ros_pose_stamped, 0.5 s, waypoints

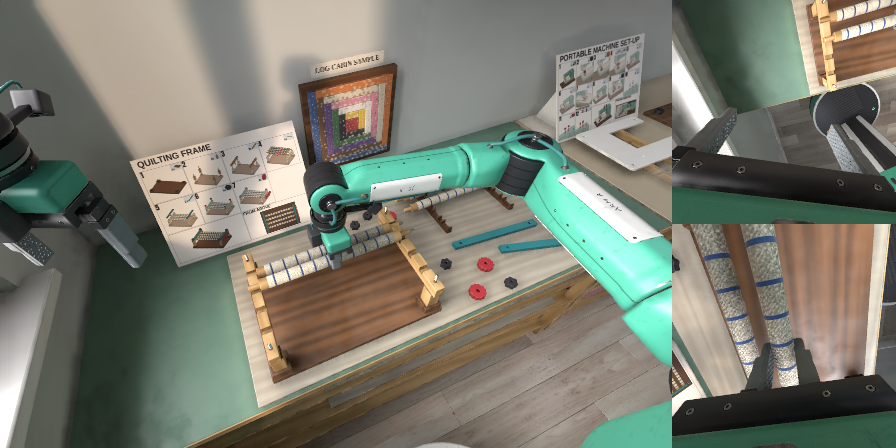R 620 -133 141, -1 0 -100, -94 34 1, 24. L 664 197 426, 0 0 -100, -71 -71 0, 110. Base. Camera 296 112 709, 52 -42 -75, -67 -74 -5
right_pose: {position: {x: 0.6203, y: -0.1333, z: 0.1406}, orientation: {x: 0.573, y: -0.820, z: -0.002, w: 0.004}}
right_gripper: {position: 0.0241}
left_pose: {position: {x: 0.6641, y: 0.1966, z: 0.4263}, orientation: {x: -0.923, y: 0.384, z: -0.001, w: 0.002}}
left_gripper: {position: 0.1100}
base: {forward: 0.0000, left: 0.0000, turn_left: 0.000}

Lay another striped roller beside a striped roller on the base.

right_pose: {position: {x: 0.6208, y: -0.1333, z: 0.1312}, orientation: {x: 0.573, y: -0.820, z: -0.002, w: 0.003}}
right_gripper: {position: 0.0001}
left_pose: {position: {x: 0.6640, y: 0.1964, z: 0.4264}, orientation: {x: -0.923, y: 0.384, z: -0.001, w: 0.002}}
